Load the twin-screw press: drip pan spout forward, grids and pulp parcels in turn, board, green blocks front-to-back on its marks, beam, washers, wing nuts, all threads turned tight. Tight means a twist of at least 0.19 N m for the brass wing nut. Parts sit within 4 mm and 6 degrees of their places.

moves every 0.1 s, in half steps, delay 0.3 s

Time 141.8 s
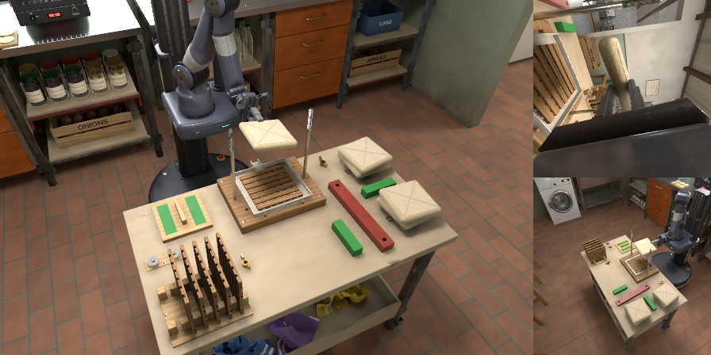C544 R498707518540500409513401505025e467623576

R514576471515498491500
R513560474510498494500
R507544479503500495500
R503526488
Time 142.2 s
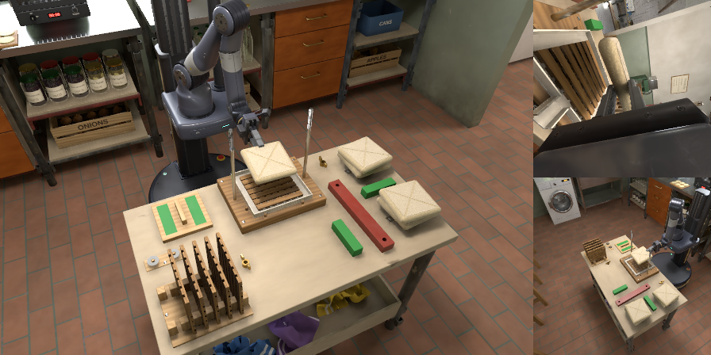C544 R500727511542515410508401487025e475634564

R502512494
hold
hold
R499496502
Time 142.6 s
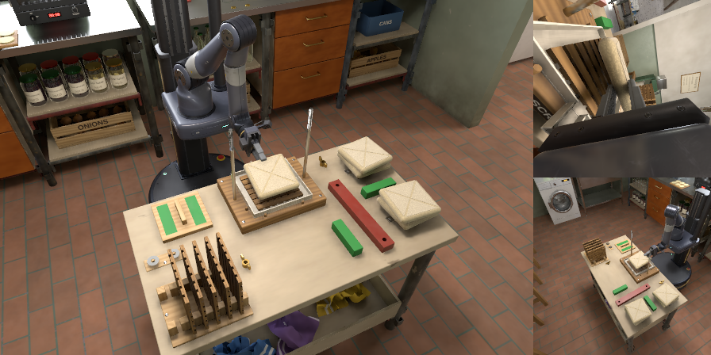C544 R502735508542517411507401484025e479640558

hold
hold
hold
R496500501
R496506501
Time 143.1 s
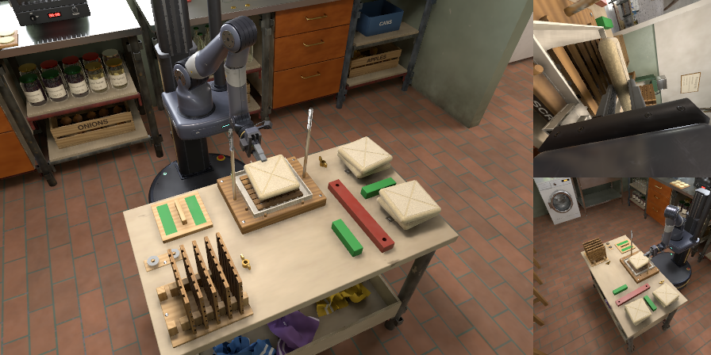C544 R502735508542517411507401484025e479640558

R498514501
R498518501500500500500
R498518501
R498510501
R498504501497500497500
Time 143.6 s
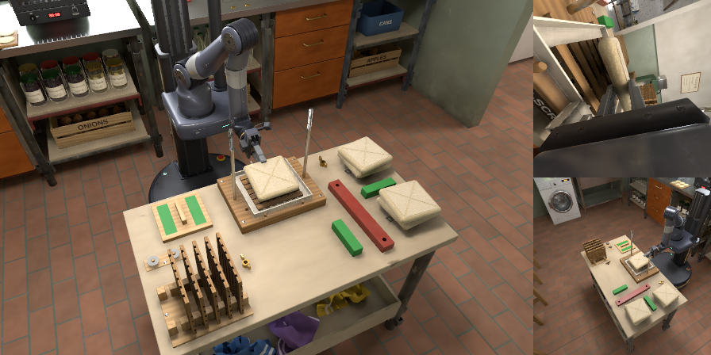C544 R502738508542517411507401484025e481644556

hold
hold
R498496499
R498498499502500501520
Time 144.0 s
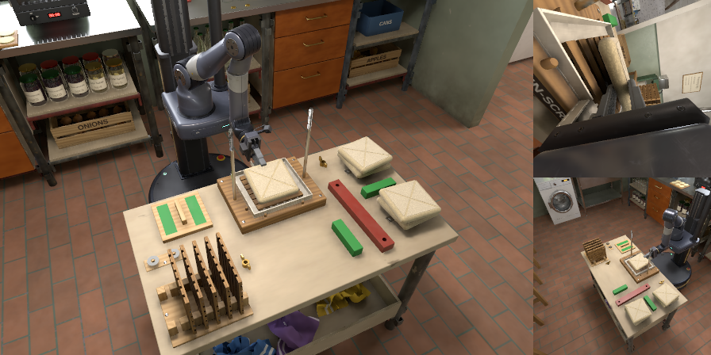C544 R502740508542517411507401484025e482646555

hold
hold
hold
hold
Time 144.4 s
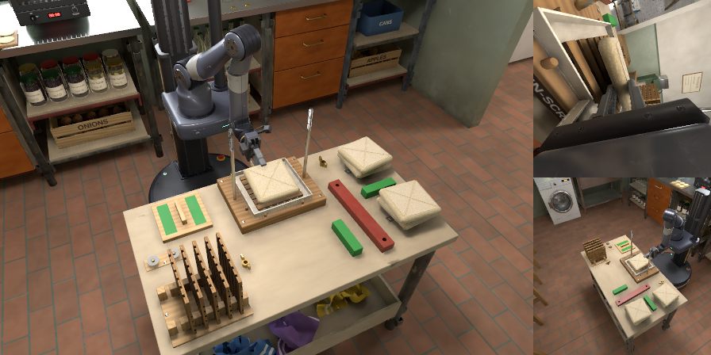C544 R502740508542518411507402484025e482645555

hold
hold
hold
hold
